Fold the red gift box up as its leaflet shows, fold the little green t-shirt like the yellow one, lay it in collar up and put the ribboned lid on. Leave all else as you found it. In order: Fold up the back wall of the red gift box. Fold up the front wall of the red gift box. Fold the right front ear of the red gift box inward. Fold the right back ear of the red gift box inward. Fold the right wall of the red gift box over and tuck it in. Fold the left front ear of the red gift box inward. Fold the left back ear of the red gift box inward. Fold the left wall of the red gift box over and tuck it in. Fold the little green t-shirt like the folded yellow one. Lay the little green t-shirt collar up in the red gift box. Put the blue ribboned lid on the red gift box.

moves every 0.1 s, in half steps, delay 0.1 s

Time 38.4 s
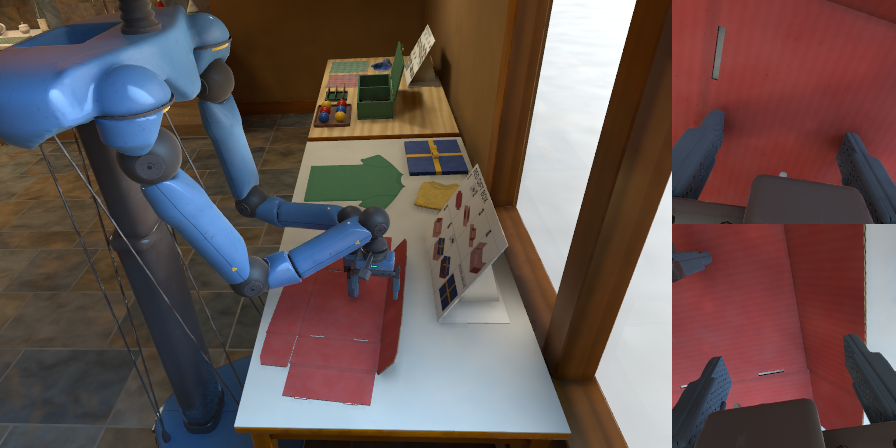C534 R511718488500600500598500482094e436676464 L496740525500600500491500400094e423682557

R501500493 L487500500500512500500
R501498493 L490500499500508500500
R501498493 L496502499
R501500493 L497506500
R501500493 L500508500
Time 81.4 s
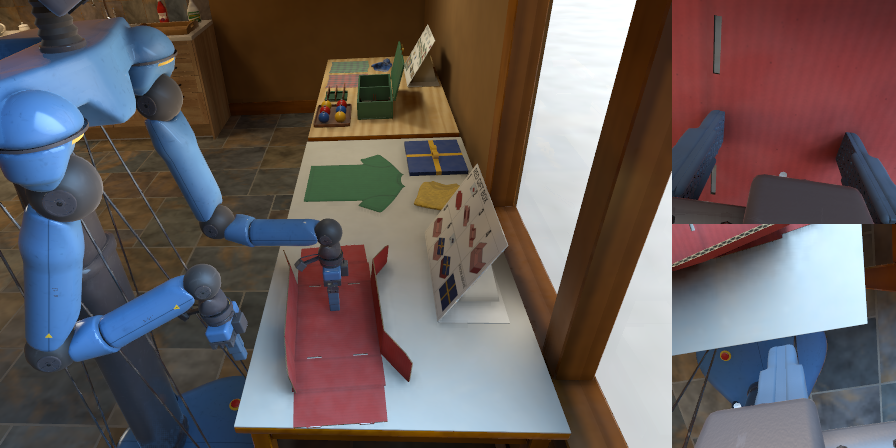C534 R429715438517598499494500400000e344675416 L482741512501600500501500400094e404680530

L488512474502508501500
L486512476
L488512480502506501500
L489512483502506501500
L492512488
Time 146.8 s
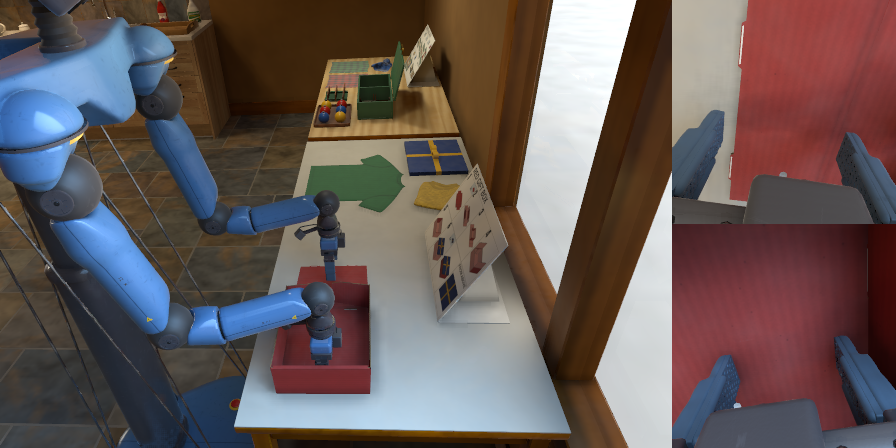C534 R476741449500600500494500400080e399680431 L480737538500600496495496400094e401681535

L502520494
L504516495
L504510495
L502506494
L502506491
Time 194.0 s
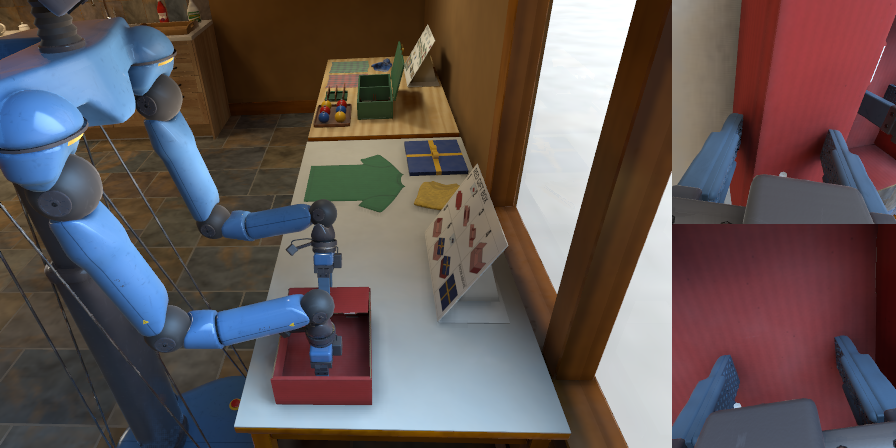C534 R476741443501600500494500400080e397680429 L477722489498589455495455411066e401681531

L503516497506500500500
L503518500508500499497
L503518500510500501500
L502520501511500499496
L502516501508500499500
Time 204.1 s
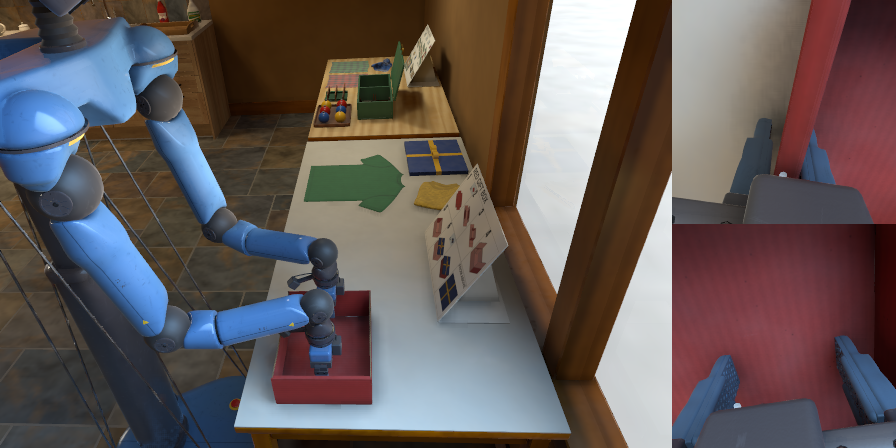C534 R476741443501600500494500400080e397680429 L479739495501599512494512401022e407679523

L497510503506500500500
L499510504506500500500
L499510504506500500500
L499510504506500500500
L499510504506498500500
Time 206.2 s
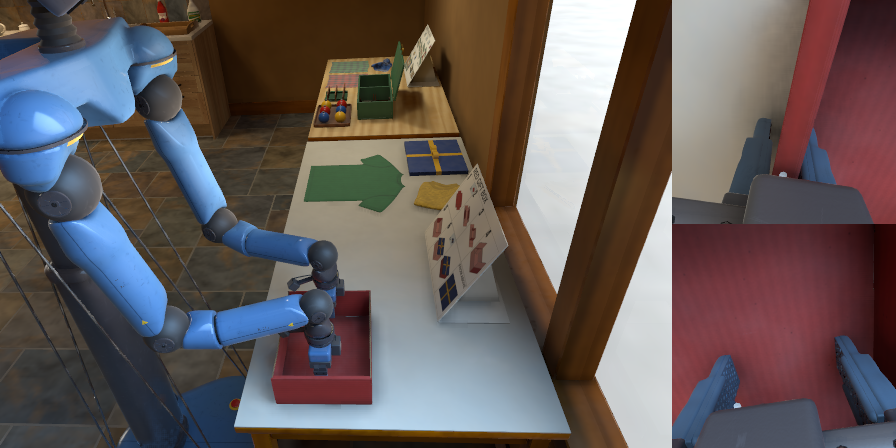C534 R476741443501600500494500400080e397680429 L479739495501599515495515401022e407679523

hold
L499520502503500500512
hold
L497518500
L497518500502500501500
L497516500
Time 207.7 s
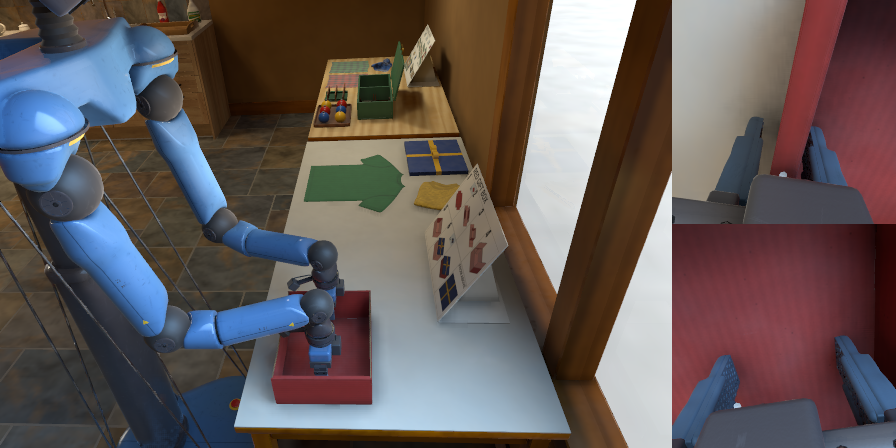C534 R476741443500600500494500400080e397680429 L479739495501599515495515401034e407679523

L498502499
L498500499500500500500
L498500499
L498496496497500500500
L500494494496500502500
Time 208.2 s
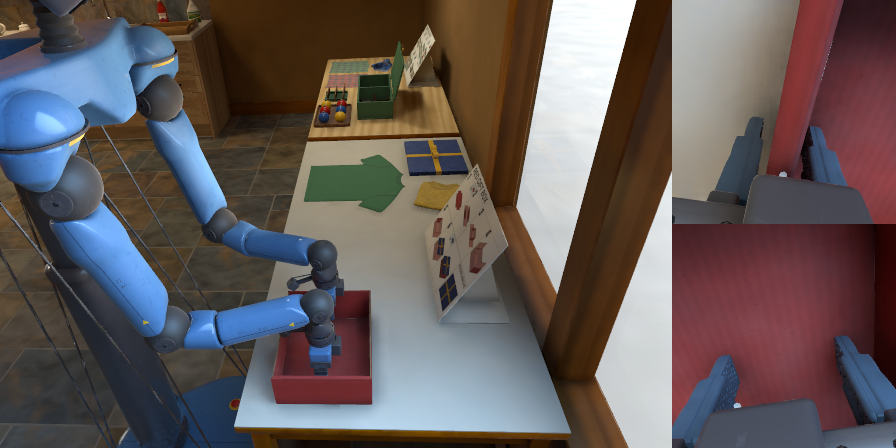C534 R476741443500600500494500400080e397680429 L478739495501599515495515401034e407679523

L501496498497500500500
hold
hold
hold
L500500500500500500495
L500498503500500500491
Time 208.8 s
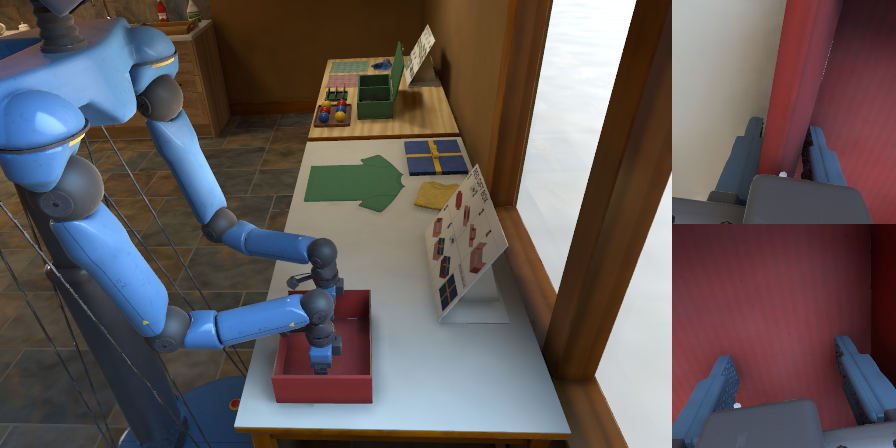C534 R476741443500600500494500400080e397680429 L478738494501599513494513401034e407679523

hold
hold
hold
L500500500500500500497
hold
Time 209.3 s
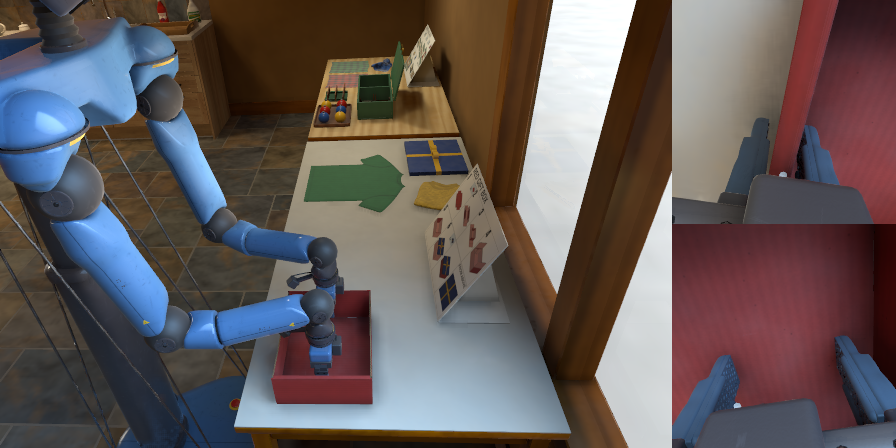C534 R476741443500600500494500400080e397680429 L478738495501599512494512401026e407679523

hold
hold
L500498503503500500500
hold
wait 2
L500500503503500500497
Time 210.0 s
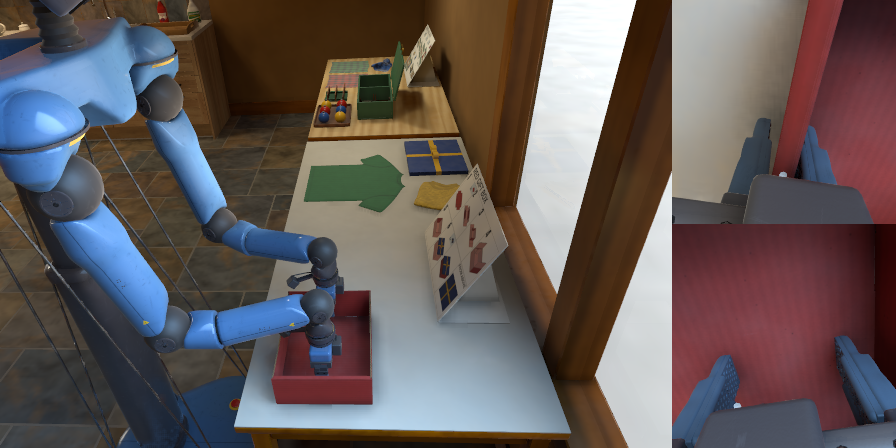C534 R476741443500600500494500400080e397680429 L478738495501599513494513401023e407679523

L500500503503500500496
L500500500503500500509
L500500500
hold
hold
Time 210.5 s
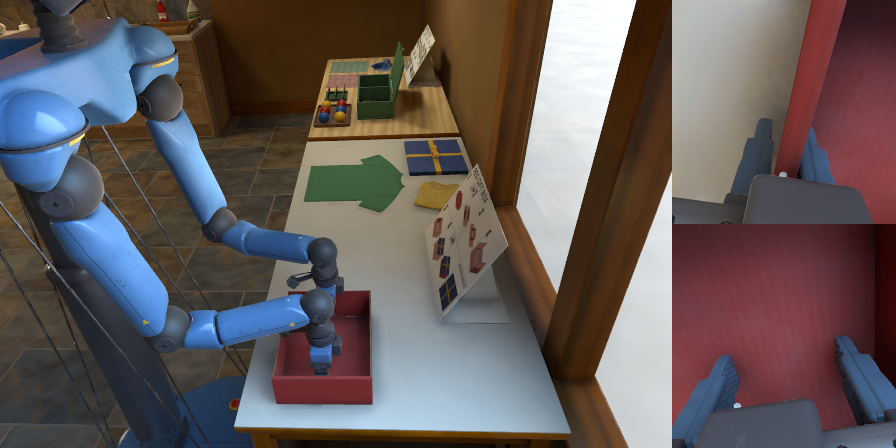C534 R476741443500600500494500400080e397680429 L478738495501599514494514401021e407679523

hold
hold
hold
L500500500503500500500
hold
L499500502503500500500
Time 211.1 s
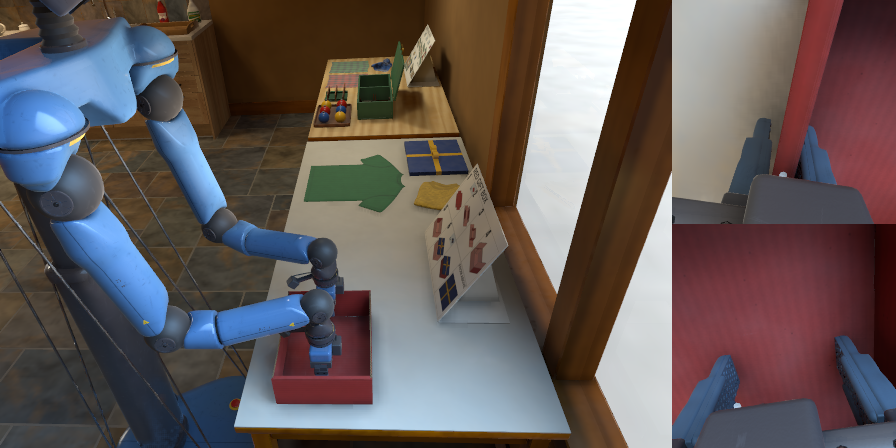C534 R476741443500600500494500400080e397680429 L478738495501599514494514401023e407679523

hold
L500500500503500500500
L500502500
L500504500
hold
L500506500
L500508500
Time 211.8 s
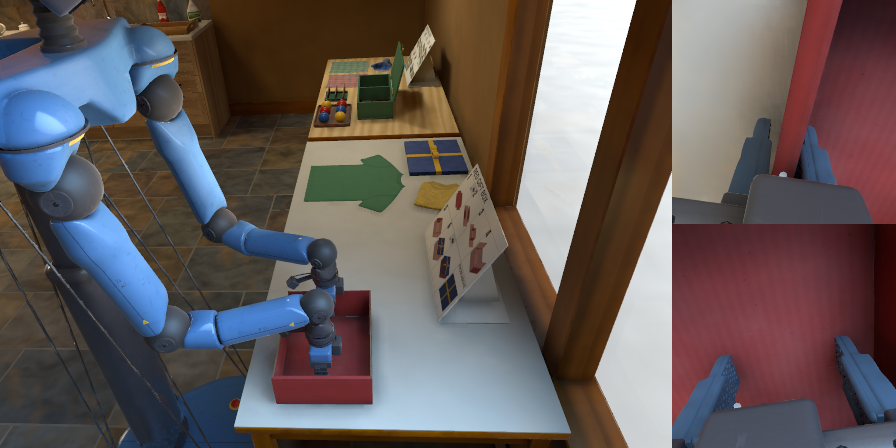C534 R476741443500600500494500400080e397680429 L478738495501599515494515401023e407679523

hold
L500506500
L500508500
hold
L500508500
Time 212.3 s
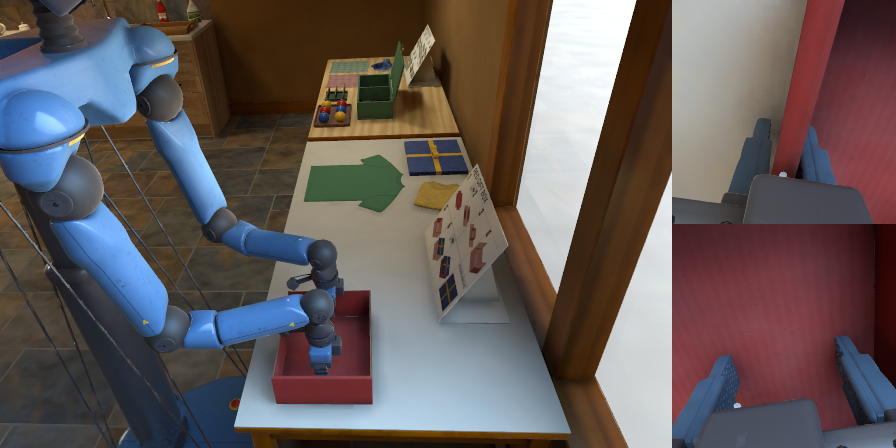C534 R476741443500600500494500400080e397680429 L478739495501599515495515401023e407679523

hold
L500510500
hold
hold
R500490500503500500496
R500480503504500498490
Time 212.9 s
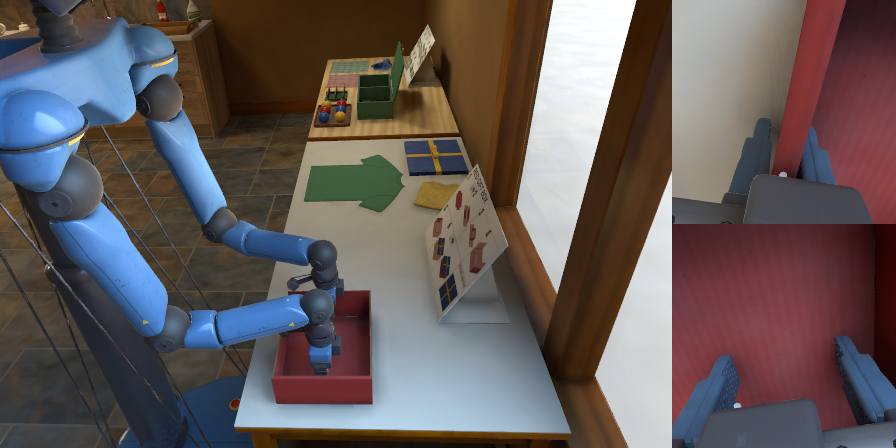C534 R476741443501600500494500400080e397680429 L478739495501599515494515401023e407679523

R502478504506500500500
R502484507508500499478
R503492515513500500500
R502498525519500503474
R502500538524500502500
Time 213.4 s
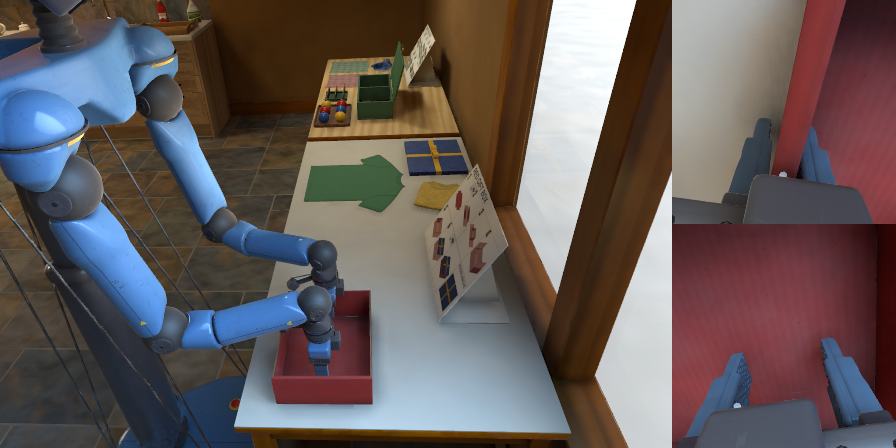C534 R476737445501600507494507400058e396681429 L478739495501599515494515401023e407679523

R503500549530500502477
R502500557533500504500
R504498558533502504482
R503498555531502503500
R503498549527502502493
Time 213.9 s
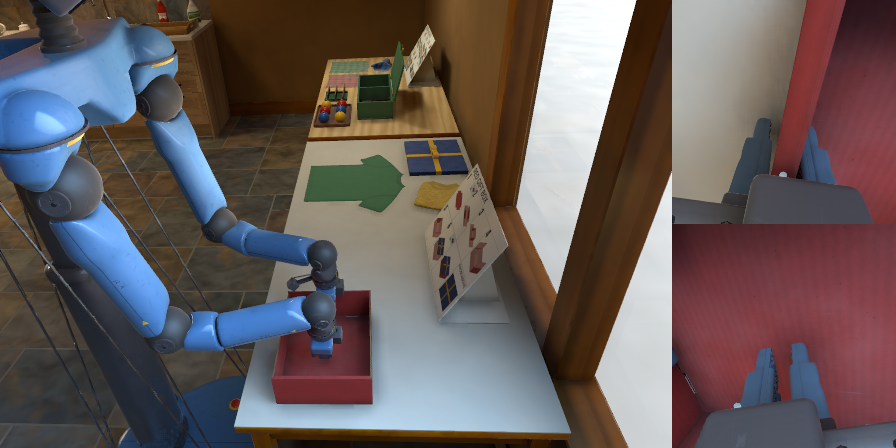C534 R476736459498594534493534406007e398680429 L478739495501599515494515401023e407679523

R500500537522500502500
R501502524514500502500
R501504511507500501500
R502508504503500500500
R501510498
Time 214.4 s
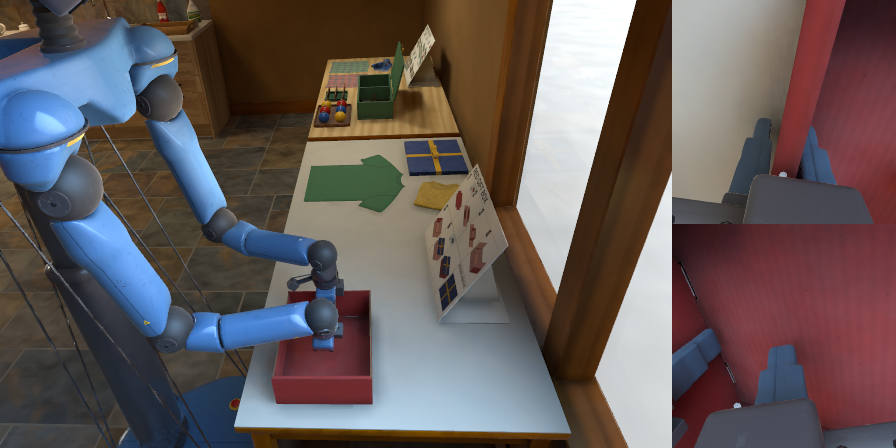C534 R476737468497587550492549413000e399680429 L478739495501599515494515401023e407679523

R501510498
R500508500
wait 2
L500508503503500500492
hold
L500508506506500500500
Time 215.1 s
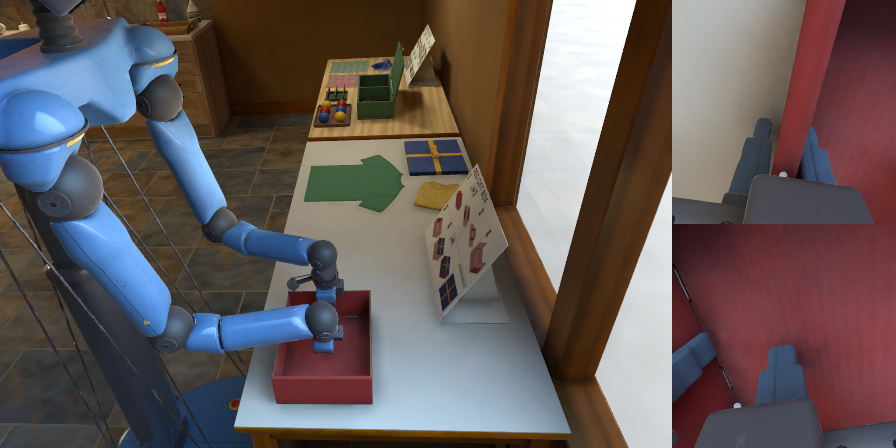C534 R476739468498587550492550414000e399680429 L478739495501599516494516401023e407679523

hold
L502508507506500500500
L501508508
L501508508508500499500
hold
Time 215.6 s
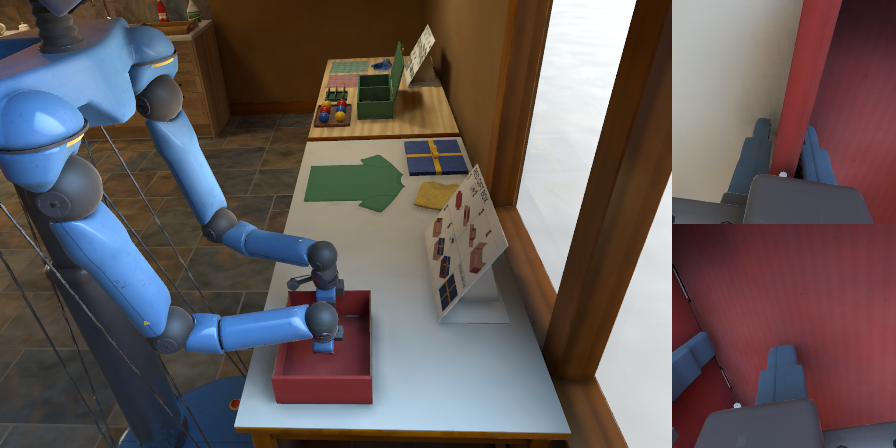C534 R476739468498586550492550414000e399680429 L479739496501599516494516402022e407679523

L499508510514500499500
L498508512514500499492
L498510512516500500500
L498510512517500499500
hold
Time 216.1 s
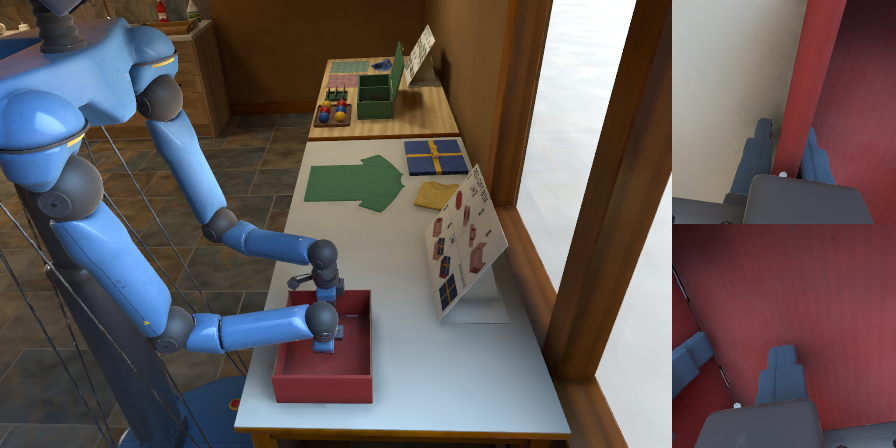C534 R476739468497587550492550414000e399680429 L479739496501599515494515401021e407679523

hold
L498512512
hold
L500514513
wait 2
L500516513517500499504
L500520513
L498522514
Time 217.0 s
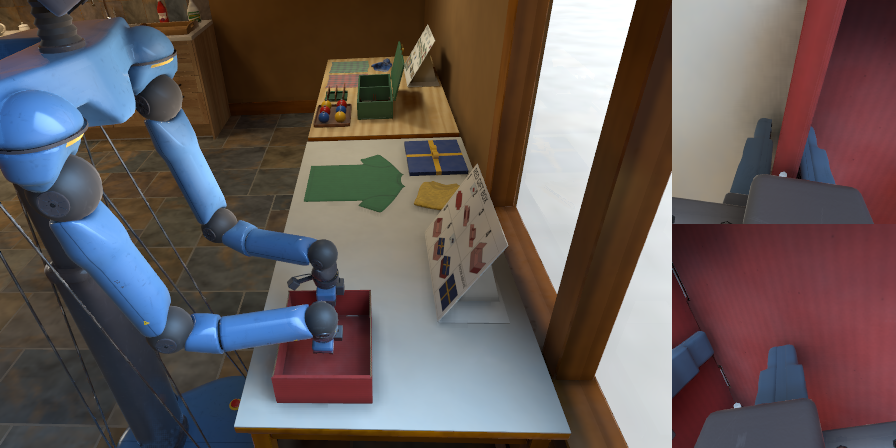C534 R476739468498586550492550414000e399680429 L479739496501599515494515401021e407679523

R503502500 L498524514
L500526516
L500528516
L500530516
hold
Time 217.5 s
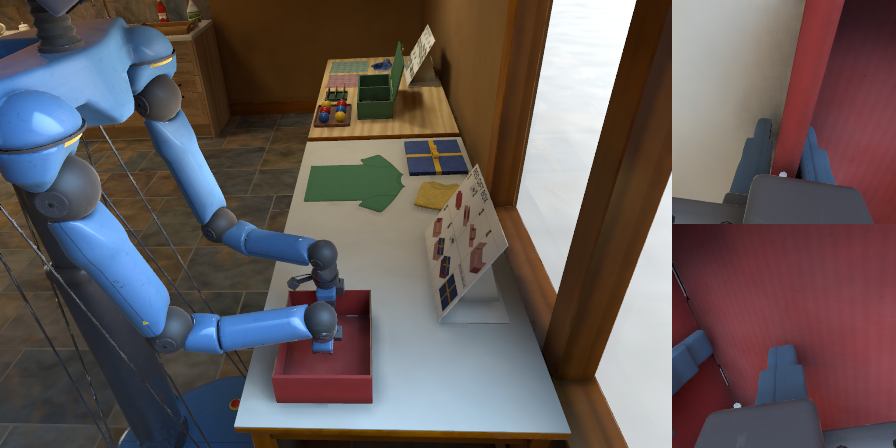C534 R476738468498586550492550414000e399680429 L479739496501599516494516401022e407679523

L499532517
hold
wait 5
L500532516514498499500
L501532514511498499510
L500530513510500501500
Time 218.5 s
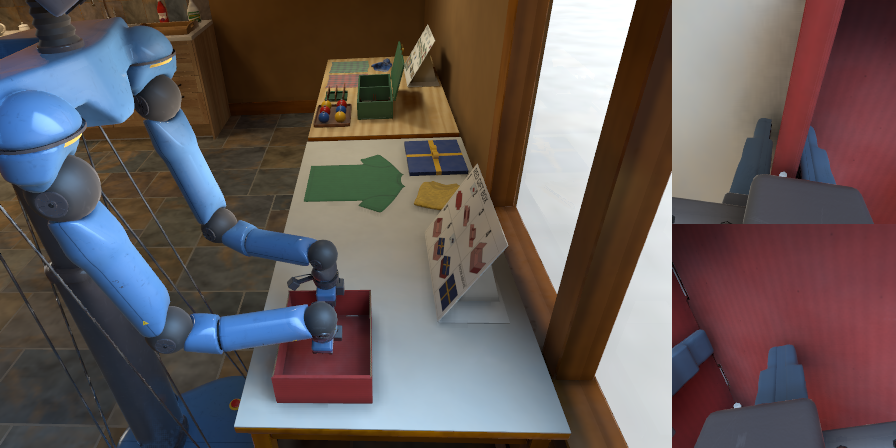C534 R476738468498586550492550414000e399680429 L479739496501599516494516401022e407679523

L501530511508500499500
L500528506506500500500
L499526504
L500526503500500500491
L499526502
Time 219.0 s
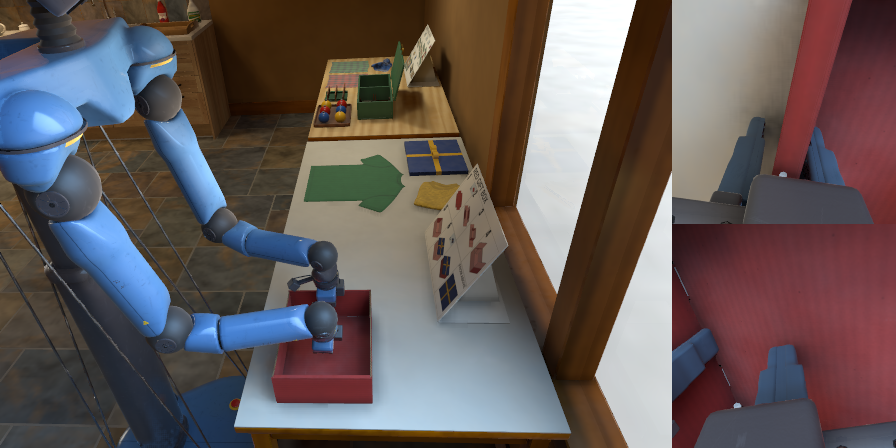C534 R476738468498587550492550414000e399680429 L479740497501599517494517402032e407679523

hold
L500526503
hold
hold
hold
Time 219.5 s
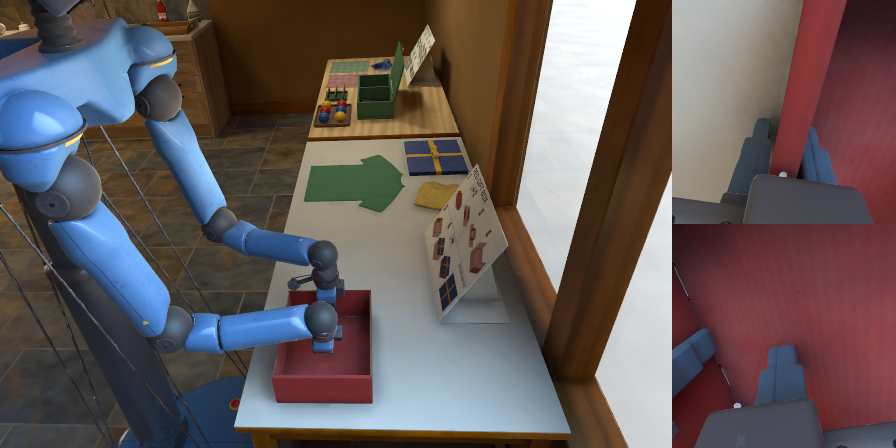C534 R476738468498587550492550414000e399680429 L479740496501599515494515401024e407679523

L499524507506500500503
L499524507508500499504
L499522507
L499522507508498499500
L499522507511498499500
L499522507
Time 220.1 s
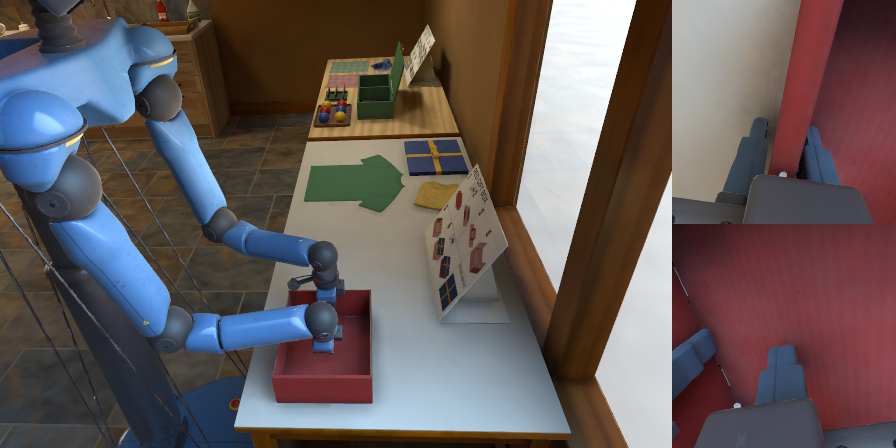C534 R476738468498587550492550414000e399680429 L479740496501598517494517402028e408679522

L499524507508500499500
L499524507511500499500
L499526507511498499500
hold
L498528509
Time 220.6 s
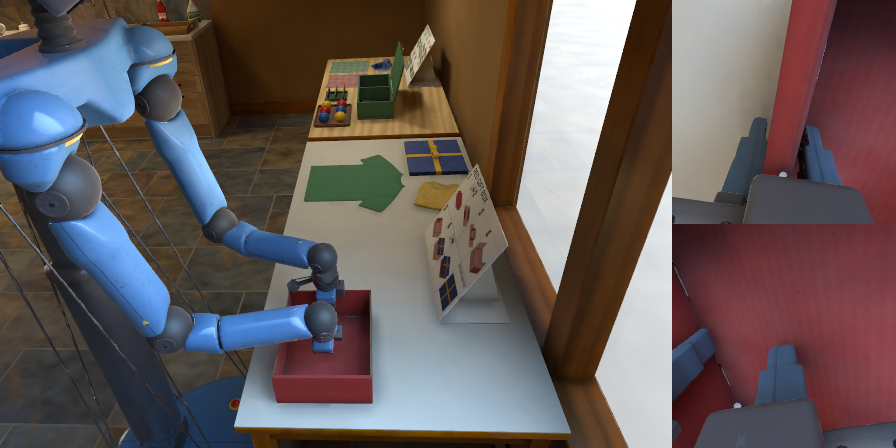C534 R476738468498587550492550414000e399680429 L479739496502598521494521402029e408678522

hold
hold
L498528509
hold
L498530509
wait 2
L498530509507500501500
L498528512510500501500
hold
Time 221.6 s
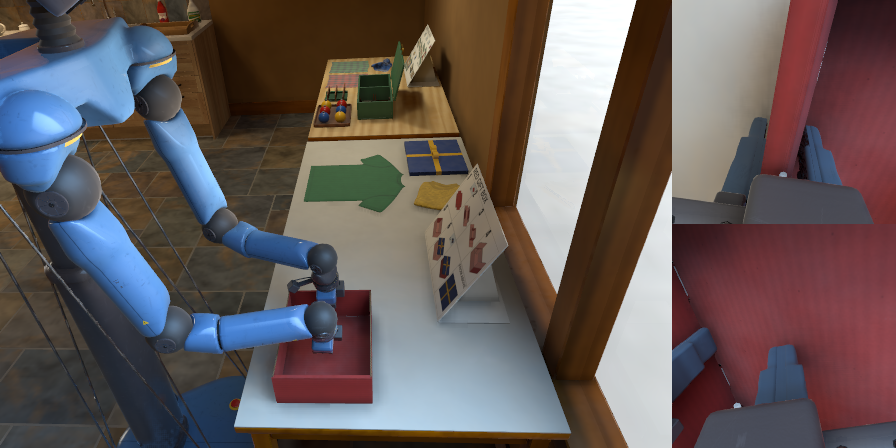C534 R476738468498587550492550414000e399680429 L479739496502598521494521403029e408678522

L498528512510498501500
L498528512510498501500
L498528514
L498528514510500501500
hold
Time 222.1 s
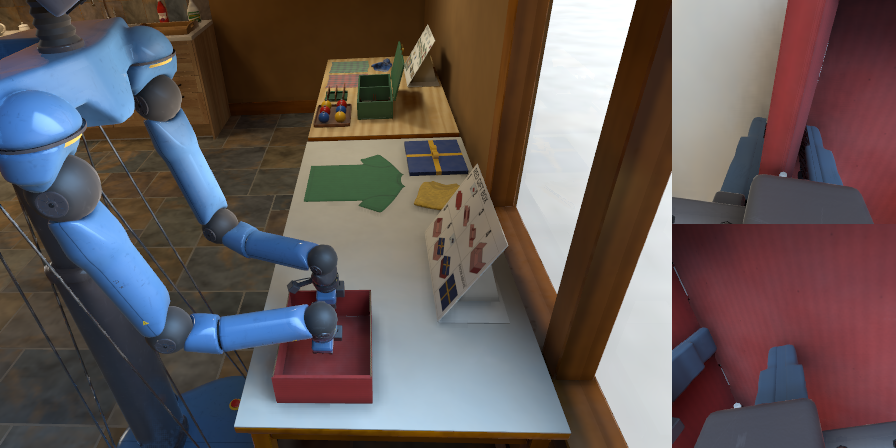C534 R476738468498586550492550414000e399680429 L479739497502597523494523403030e408678521

L498528514510498501500
hold
L498528514510500501500
hold
L498528512
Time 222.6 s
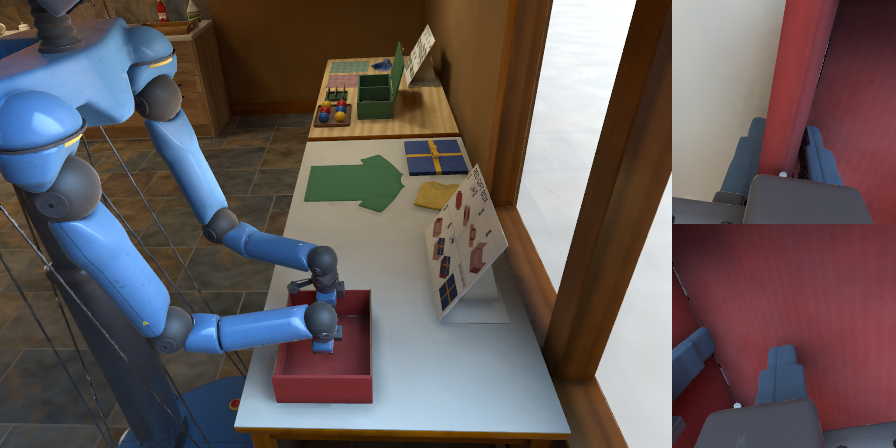C534 R476738468498586550492550414000e399680429 L479739497502597525494525403030e409678521

hold
hold
hold
L498526509506500500503
L498526509504500501506
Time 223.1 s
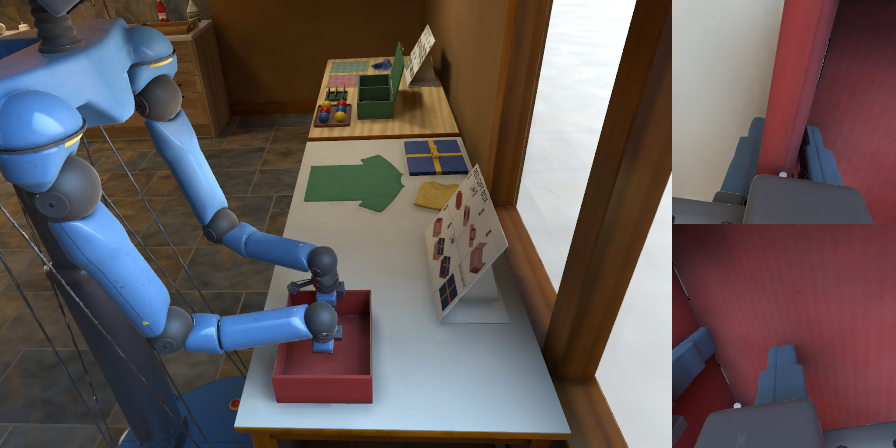C534 R476738468498586550492550414000e399680429 L479740497502597525494525403030e409678521

L498526506
L499528502504500501503
hold
L497528500
hold
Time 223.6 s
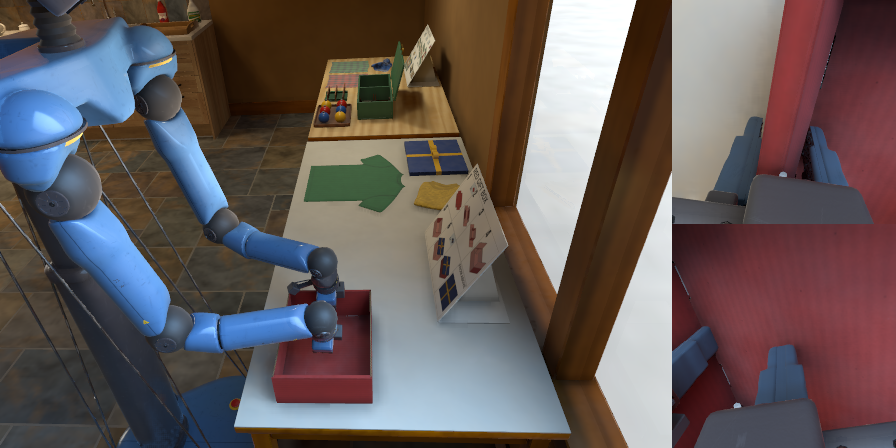C534 R476738468498587550492550414000e399680429 L479740498502596527494527404035e409678520

hold
L497526500
L497524500499500502500
L498520499
L498516499
L497512497
L497508497497500500500
